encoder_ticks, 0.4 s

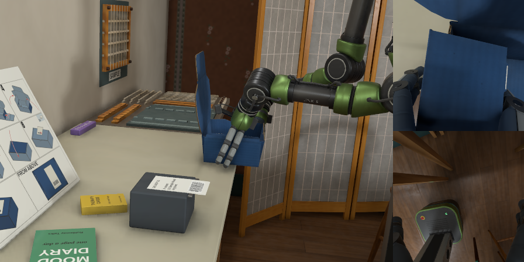R joints 41 0 76 40 -100 55, 382 -370 727, 8 9 -99, -15 -98 -10, 126, tips 0 -103 126, 12 102 129, -12 102 129. L joints -14 -11 103 33 -66 92, 464 88 821, 36 7 -93, 4 -100 -5, 121, tips 0 69 146, 12 -69 147, -12 -69 146. Torso joints 692. Base. Camera 377 1386 1209, 13 -96 -24, -99 -14 6
2516,2052,2911,2501,914,2669,126,0,-103,126,12,102,129,-12,102,129,1883,1925,3218,2423,1302,3094,121,0,69,146,12,-69,147,-12,-69,146,692,0,0,2048

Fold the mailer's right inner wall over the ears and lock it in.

2539,2010,3027,2538,853,2693,126,0,-90,136,12,87,138,-12,88,138,1872,1927,3204,2402,1313,3103,121,0,70,146,12,-69,146,-12,-68,147,691,0,0,2048
